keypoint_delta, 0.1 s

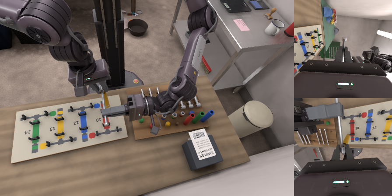R -104 499 301, 23 97 6, -95 24 -23, 17. L -79 495 208, -97 0 -23, 0 -100 0, 7. Base. Camera 1522, 10 87 48, 99 -11 0

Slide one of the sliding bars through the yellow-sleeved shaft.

R500500500484503496516495503 L501499495499508502499494502 B500500500
